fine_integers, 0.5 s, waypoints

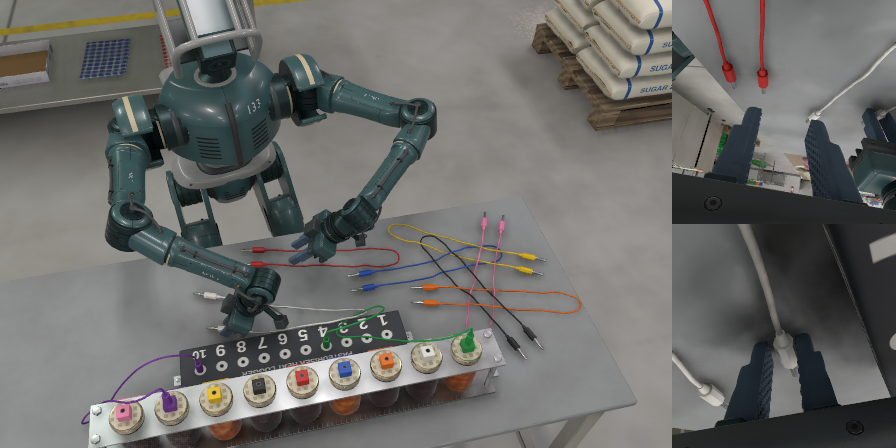R 485 -157 835, -24 -44 -87, 88 -48 0, 19. L 410 47 924, -33 -62 -71, 88 -48 1, 36. Base. Camera 1255 -203 2050, -60 25 -76, 39 92 -1
48504,-15704,83539,24140,14269,-6460,1946,40981,4684,92441,22266,13228,-9112,3561,0,0,0

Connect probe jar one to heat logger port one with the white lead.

48502,-15732,84291,24249,14150,-6365,0,41040,4654,92428,22269,13236,-9121,3561,-7,-16,-3
